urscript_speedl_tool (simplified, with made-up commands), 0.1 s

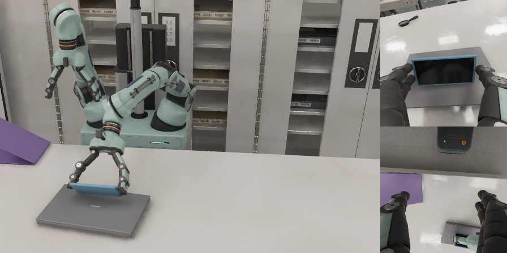R -420 658 1603, 0 100 0, 100 0 -7, 152, tips 0 -92 177, 15 90 178, -15 90 178. L -275 809 1235, -13 60 -79, -98 6 21, 145, tips 0 86 177, 15 -81 178, -15 -81 179. Camera 887, 1 44 90, 100 -1 0

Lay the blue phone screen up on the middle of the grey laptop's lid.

right: speedl(in_tool([0.000, 0.000, 0.000, 0.00, 0.00, 0.00]), a=5)
right: rq_move(0)
right: set_thumb([0.000, 0.000, 0.000])
right: set_index([0.000, 0.000, 0.000])
right: set_middle([0.000, 0.000, 0.000])
left: speedl(in_tool([-0.018, -0.007, 0.018, 0.00, 0.00, 0.00]), a=5)
left: rq_move(37)
left: set_thumb([0.000, 0.000, 0.000])
left: set_index([0.000, 0.000, 0.000])
left: set_middle([0.000, -0.010, 0.000])
